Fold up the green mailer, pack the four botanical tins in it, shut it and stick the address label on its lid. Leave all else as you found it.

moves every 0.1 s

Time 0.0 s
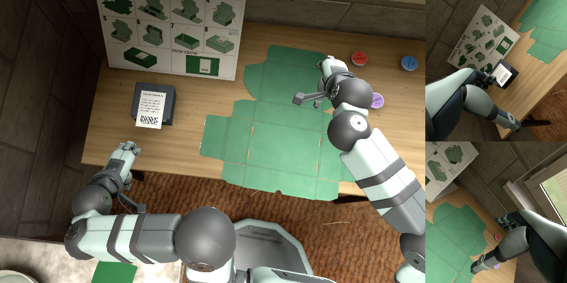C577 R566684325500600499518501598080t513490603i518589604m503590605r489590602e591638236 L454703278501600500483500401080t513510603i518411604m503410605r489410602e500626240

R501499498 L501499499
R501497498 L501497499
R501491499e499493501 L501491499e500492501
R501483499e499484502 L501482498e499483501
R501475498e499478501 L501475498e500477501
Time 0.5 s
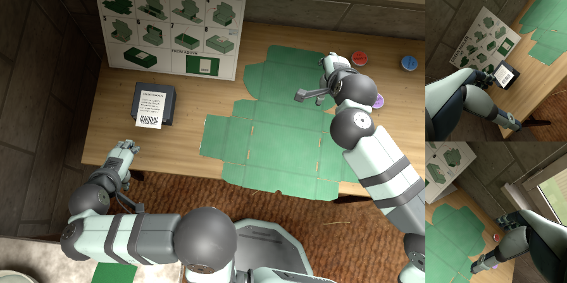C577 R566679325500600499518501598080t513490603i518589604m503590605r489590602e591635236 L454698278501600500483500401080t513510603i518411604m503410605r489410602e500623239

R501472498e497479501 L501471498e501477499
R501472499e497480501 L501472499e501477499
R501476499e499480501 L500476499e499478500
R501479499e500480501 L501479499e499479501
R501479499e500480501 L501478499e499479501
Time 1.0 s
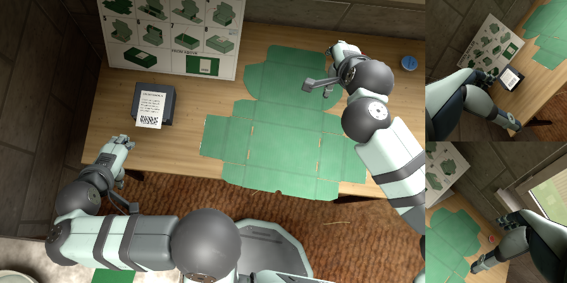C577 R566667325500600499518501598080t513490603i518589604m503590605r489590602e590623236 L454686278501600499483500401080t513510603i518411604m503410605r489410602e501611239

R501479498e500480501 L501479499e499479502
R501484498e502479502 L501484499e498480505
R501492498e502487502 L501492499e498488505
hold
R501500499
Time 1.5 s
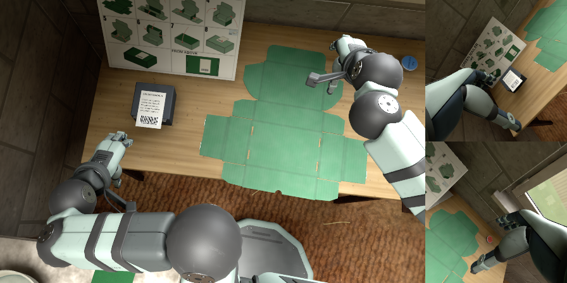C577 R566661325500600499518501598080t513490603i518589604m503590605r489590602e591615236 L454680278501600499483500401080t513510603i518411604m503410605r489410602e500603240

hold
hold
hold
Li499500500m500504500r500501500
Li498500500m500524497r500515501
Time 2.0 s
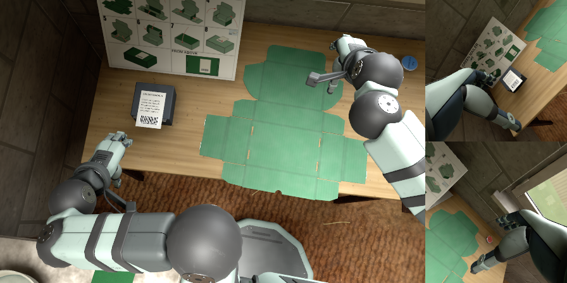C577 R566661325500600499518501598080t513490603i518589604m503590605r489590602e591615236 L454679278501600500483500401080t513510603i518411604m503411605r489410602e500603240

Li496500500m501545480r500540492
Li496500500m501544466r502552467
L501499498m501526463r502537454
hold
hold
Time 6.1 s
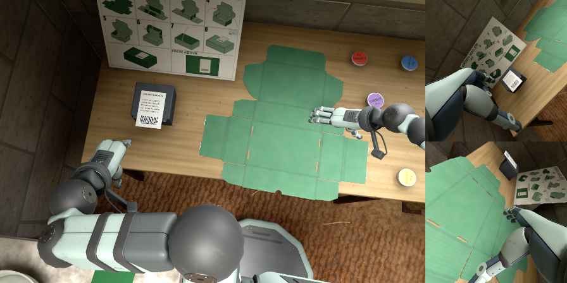C577 R591731310506600497408506538080t513469588i518610590m503610590r489611587e635640251 L455679278501600500483500401060t513511603i513412604m505463562r491466555e500603240

hold
hold
hold
hold
R501498499
hold
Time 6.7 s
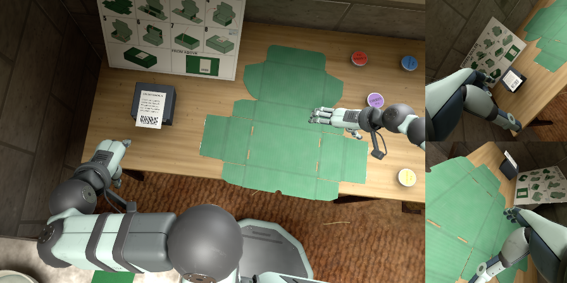C577 R591731310506600497408506538080t513469588i518610590m503610590r489611587e635640251 L454679278501600500483500401060t513511603i513412604m505463562r491466555e500603240

hold
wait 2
L501501500
L502504502
L503508505499500499500e499502504
L504512508498500499500e498502504
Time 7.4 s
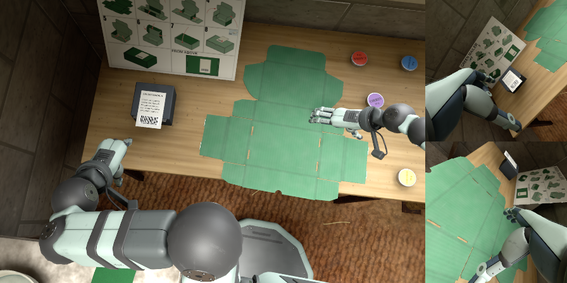C577 R591731310506600497408506538080t513469588i518610590m503610590r489611587e635640251 L455681279501600499483499401060t513511603i513412604m505463562r491466555e500604240

L506516511498500499500e498502505
L509520512498499499500e498503507
L511524514497499499500e498504508
L514527515497500499500e497505509
L517530516497501499500e497506510
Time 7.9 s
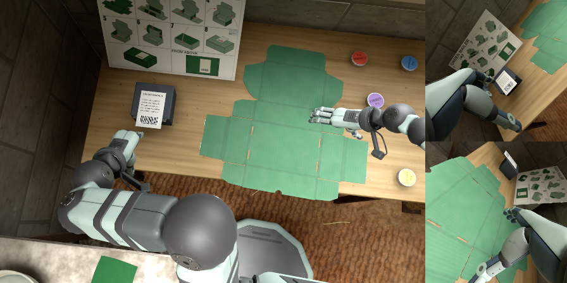C577 R591731310506600497408506538080t513469588i518610590m503610590r489611587e635640251 L459691285503600494484495402060t513511603i513412604m505463562r491466555e498605244

L520532515496501500500e497506511
L523534515496501500500e498506511
L528535514496502501500e497507511
L532536513496503501500e498508511
L534534511497504502500e498508511
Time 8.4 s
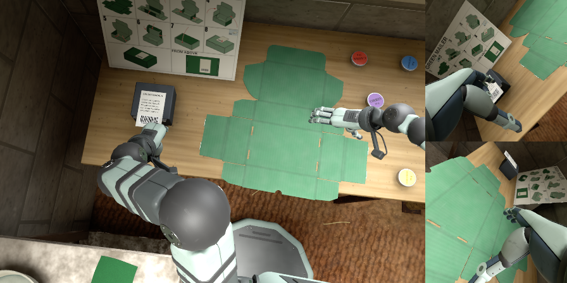C577 R591731310506600497408507538080t513469588i518610590m503610590r489611587e635639251 L473711294503599486480487403060t513511603i513412604m505463562r491466555e496609249

L538533508498504502500e498508512
L541531506499505503500e498508511
L543528505499507503500e498509511
L546525503500508503500e498509511
L547520502502508503500e498508510
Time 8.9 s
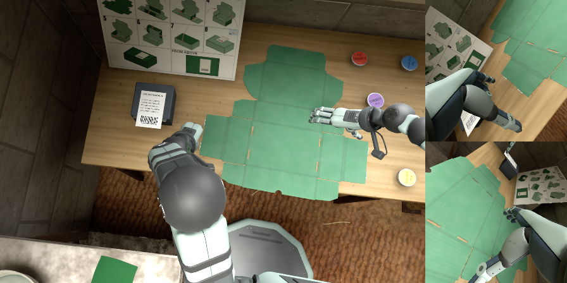C577 R591731310506600497408507538080t513469588i518610590m503610590r489611587e636639251 L494727298497599483470483406060t513511603i513412604m505463562r491466555e495613254

L548515500504509503500e499508510
L548510499505510503500e499508509
L549505498506510502500e499507508
L549502495506510501500e499508509
L550500490505510499500e498509510
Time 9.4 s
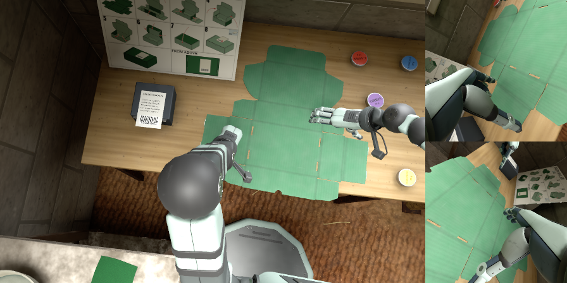C577 R591731310506600497408506538080t513469588i518610590m503610590r489611587e636639251 L516732298491599492457488410060t513511603i513412604m505463562r491466555e494616258

L551499484503510497500e498510510
L549497482503509495500e498510510
L545493482503509495500e498510509
L540490483503508495500e497509508
L537488484504507495500e497509508
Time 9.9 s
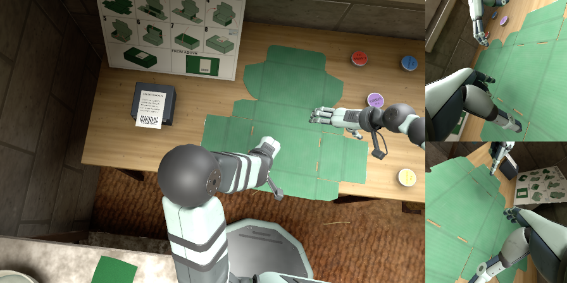C577 R591731310506600497408506538080t513469588i518610590m503610590r489611587e636639251 L541730291496600499442497419060t513511603i513412604m505463562r491466555e494620262

L532487486504507495500e497508507
L528486487504506495500e497507506
L524486489504505495500e497506505
L520487490504504495500e498506505
L516489492503503496500e497505504
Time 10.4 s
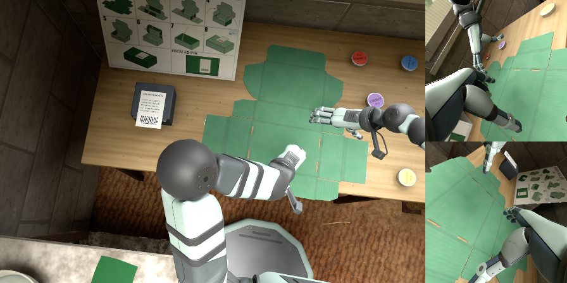C577 R591731310506600497408506538080t513469588i518610590m503610590r489611587e636639251 L557723284506600507434509426060t513511603i513412604m505463562r491466555e493623265

L512491494502503497500e498505503
L509493496502502498500e498504503
L505494497
L502497498501501499500
hold
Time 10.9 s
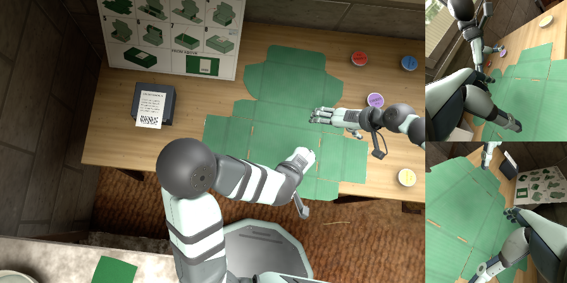C577 R591731310506600497408506538080t513469588i518610590m503610590r489611587e636639251 L561720283509599510432514428060t513511603i513412604m505463562r491466555e492624265

L500500499500500500500
hold
hold
B498499507
B495497523
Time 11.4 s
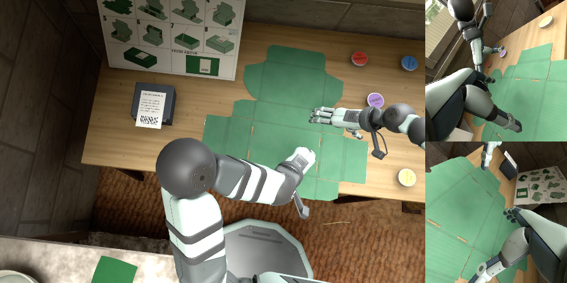C577 R591731310506600497408506538080t513469588i518610590m503610590r489611587e635639251 L561720283509599510432514428060t513511603i513412604m505463562r491466555e492624265

R499499498 L499499498 B491495540
B489493550
B489494548
B491495537
B496498517
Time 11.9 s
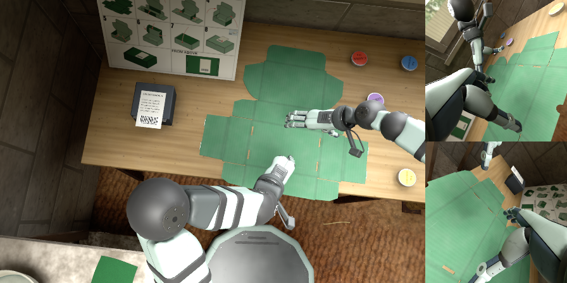C577 R573731309506600498403506524080t513469588i518610590m503610590r489611587e626639257 L548719277508599512444514419060t513511603i513412604m505463562r491466555e482624250

hold
hold
hold
hold
hold
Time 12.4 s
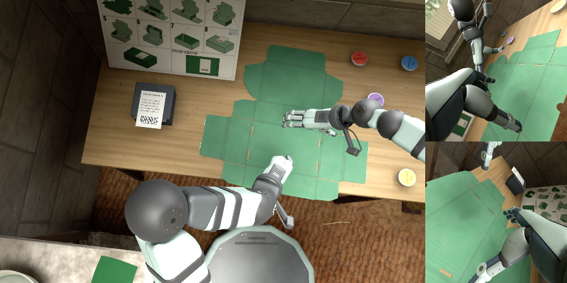C577 R572731309506600498403506523080t513469588i518610590m503610590r489611587e626639258 L547720278508599511444514418060t513511603i513412604m505463562r491466555e482624249

hold
hold
hold
R500516499 L501507500i500501500
R499533498 L501514501t500492502i500508502m500500499
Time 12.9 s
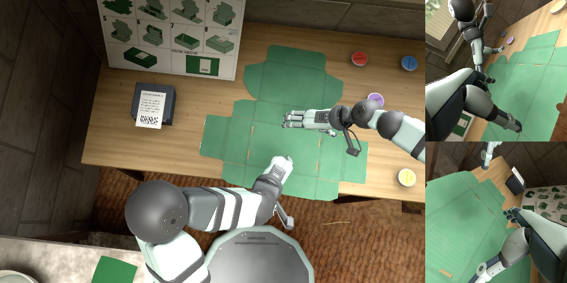C577 R572733309506600498403506523080t513469588i518610589m503610590r489611587e625641258 L548721278508599511444514418059t513511603i513413605m505463562r491466555e482625250

R499543498 L502519502t500499500i500501500m501500500
R500543500 L502519503t500497501i500500499m500500501
R500542499501500499500 L501519502t500497500i500498499m500500501
R500540498 L502518501t500487502i500506501m500500499r500500499
R499528498 L502517501t500499500i500495499m500500499r501500500
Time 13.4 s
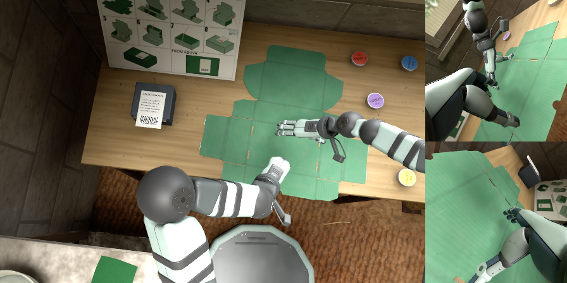C577 R572753309507600498403507523080t513469588i518610590m503610590r489611587e622655264 L548730279508599511444514418049t513505605i513421607m505463563r491466555e484633256

R500517499 L502518501t500500498i500496497r500500501
R501511499m500500501 L501518502t500499494r500500501
R501514498 L501519502t500496494i500501496m500500501
Rm499499503 L501519504t500496494i500504494
R500511498m499498504 L501520504t500495494i500504494
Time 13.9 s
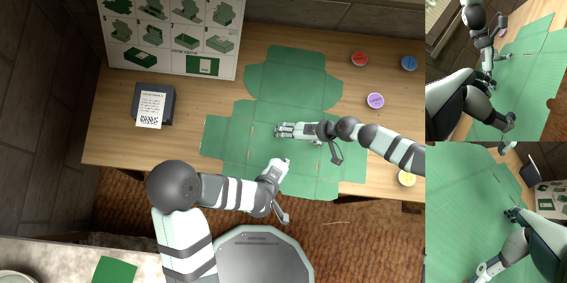C577 R572759309503600501403503523080t513469588i518611588m504613587r489611587e623660265 L550740280507599511444514418042t513498599i513423602m505463563r491466556e486642261

Rm499497505 L501519504t500495493i500504494
Ri499498502m498497506 L501518503t500495494i500504494
Rm498496506 L501518503t500496496i500504494e498520506
Ri499497502m497495506 L500519503t500495498i500504495e498521506
Ri499497502m498494507 L500519503t500496499i500504498
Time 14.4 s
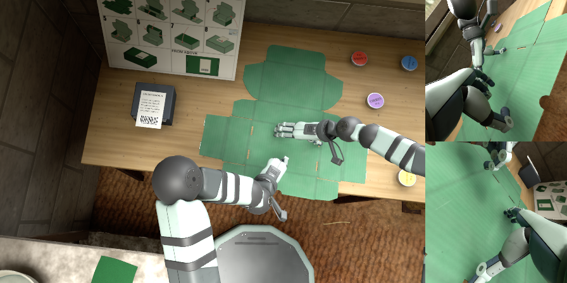C577 R572760309502600501403501523080t513469588i518611589m504614588r489611587e623661265 L550750282507599511445514418030t513490591i513430592m505463563r491466556e486652265

Rm498493507 L501518503t500498500i500502500
Rm497493507 L501515502t500493499i501509498m500500498r500500498
L499513501t500499500i500502500m500500499r501500500
Ri499498502m497492507 L499512500t500497499i500504499r501500500
L499512500t500502500i499498501m500500501r500500501
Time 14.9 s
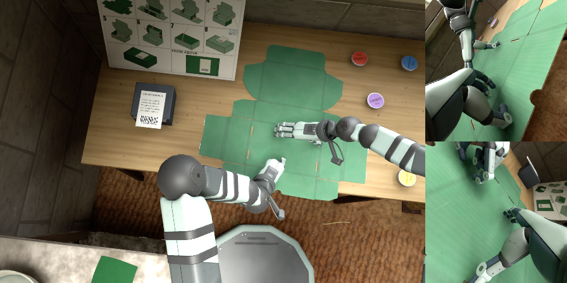C577 R572759309501600501403501523080t513469588i518610590m504613589r489611587e623661265 L551758282507599511445514418022t513485591i514436591m505463562r492466555e488659267

Rm497491507 Li500498500
Ri500498501 L498508501t501502501
Rm498491507 Lt501503501i500499500
Lt501503501
Rm498490507 L498506501t501503501
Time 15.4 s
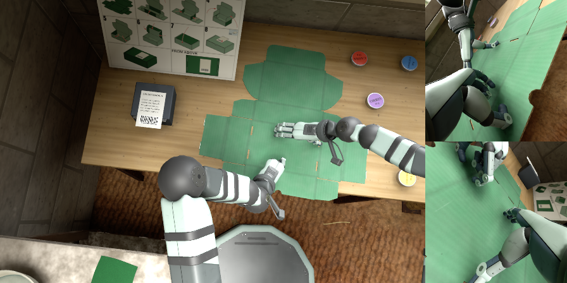C577 R572759309501600501403501523080t513469588i517609590m503613590r489611587e623661265 L551758283507599511445513418024t513486590i513434591m505463562r492466555e488659267

R501513498 L498500500t501503501
R501515498i501499500 L497494497t501504501
Rm498490507 L496493486
L494495474t500501500
Ri500500501m497489508 L493499466t499498500
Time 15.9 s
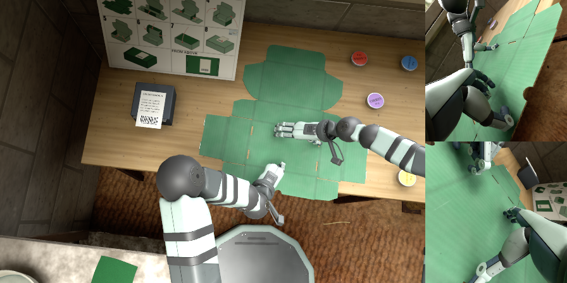C577 R571760309500600502403499523080t513469588i518609590m504612590r489611587e623661265 L550756277507599511444514418028t514489591i513434592m505463562r492466555e487657266

Rt500500501 L493501468e494508500
R502514497m497489508 L496506481e496512501
L498509496e498511501
Rm497488508 L500507506e502505501
Ri500500499 L501503509
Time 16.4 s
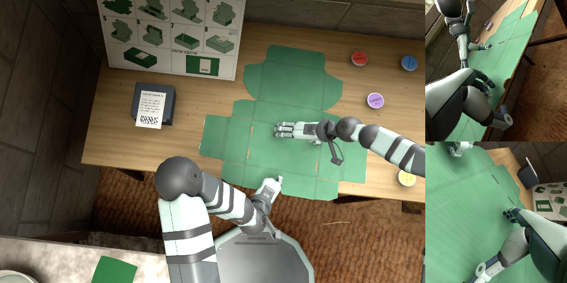C577 R571760309500600502403500522080t513469589i518610590m504612590r489611587e623662265 L548759269507599512445514418026t513487591i513434592m505463562r492466555e486662267

Rm497488509 L501500510
Rm496488509 L501500510
Rt499500500m496487509 L500500507
hold
hold
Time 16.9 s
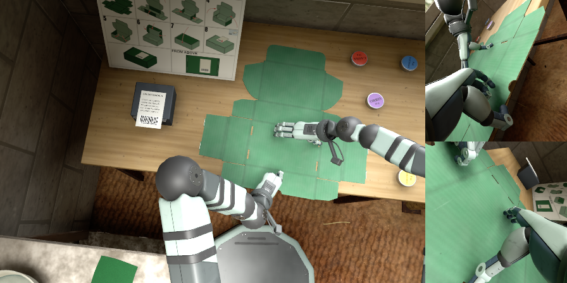C577 R571760309500600502403499522080t513469589i518610589m504612590r489611587e623661265 L549759273507599512445514418026t513487591i513434592m505463562r492466555e486661267

hold
Rm496486509
Lt500500499
L499501501
hold
L499501501t501499500
Rm496486510
Rm496485510
L499500502
L500500504t499499500
L500500506
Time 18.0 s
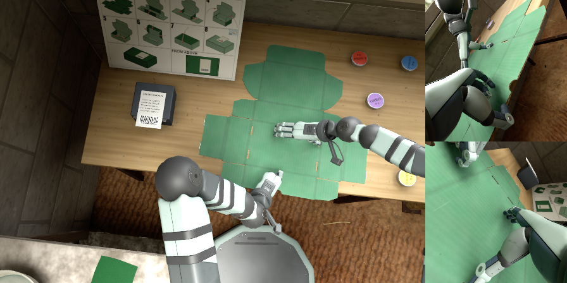C577 R571759309500600502403499522080t513469589i518610589m503611590r489611587e623662265 L548759273507599511444513418026t515487591i513434592m505463562r492466555e486661267

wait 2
L500501504t497498499
hold
Rm497485509 L500501505
Rm497484509 L500501507
L501501509501500499500t497497499
L501500508505500496500
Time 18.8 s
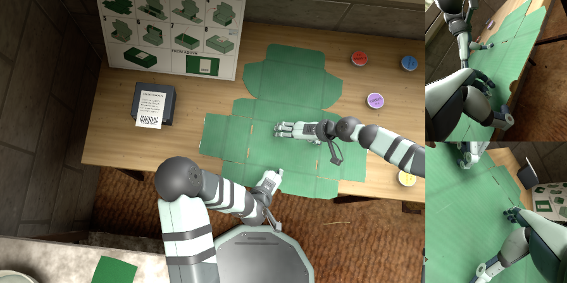C577 R571759310500600502403499523080t512469589i518610589m500611591r489611587e623662265 L549759274508599512444515418027t515488590i513434592m505463562r492466555e486660267

Rt501500500 L501498505508500494500
L500497503510500493500t497497499
Rm501484509 L501497503511500493500
L500496504511500493500t498496498e502532502
Rt501500500m502484509 L500495504511500493500e495542498
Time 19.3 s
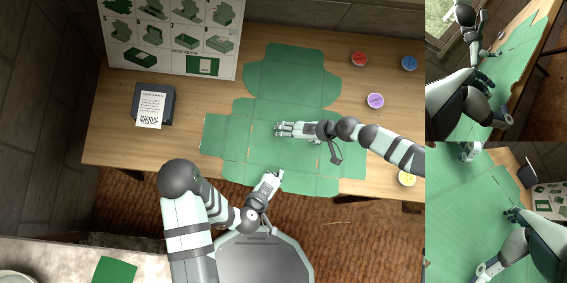C577 R571759310500600503403499523080t512469589i518610589m499612590r489611587e623662265 L549757275519594528447534422026t514488590i513434592m505463562r492466556e486670267

L499494504510500493500t499496498e489544494
Rm503483509 L499493504510500493500e484542490
L499492504510500493500t499497499e481538487
Rm504483508 L499492504510500493500t500497499e480533486
L500491504509500494500e482527486
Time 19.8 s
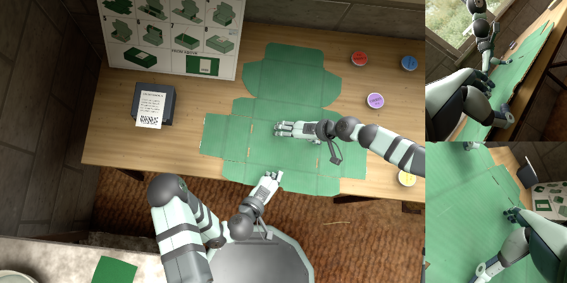C577 R571759310500600503403500523080t513469589i518610589m500611590r489611587e623662265 L549754275528587541451550428025t516487590i513434592m505463562r492466556e478690262

Rm505483509 L500491505508500495500t497499500i500501500e484520487
Rm505483509 L501491505505501497500t496497499i500503499m500500499r500500499e486507492
Rm506483509 L501491506503503498500t497494499i501506498m500500497r500500498e488494497
L501490507501504499500t497488497i502510497r500500497e489485500
Rt500501501m507482510 L502490509501505499500i501508498m500500497e489480502
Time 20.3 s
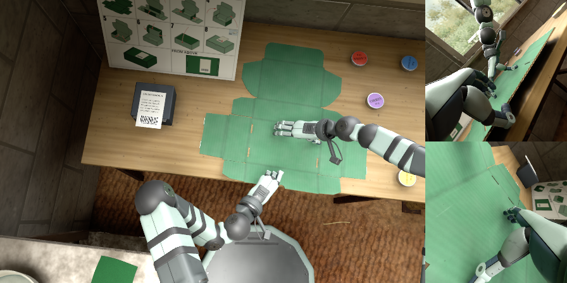C577 R571759310500600502403500524080t513469589i518610589m501611590r489611587e623662265 L549749276534582546451557434023t517488591i514441590m505463560r492466554e470693258

L503489511501507499500t497486497i501507498m500500497r500500498
Rm507482510 L503490513501508500500t496501501i499497503m500500503r500500503
L503492516500510500500t498499501i499494503
Rm507481509 L503493517500510500500t497499501
L501495512500507500500t497495500
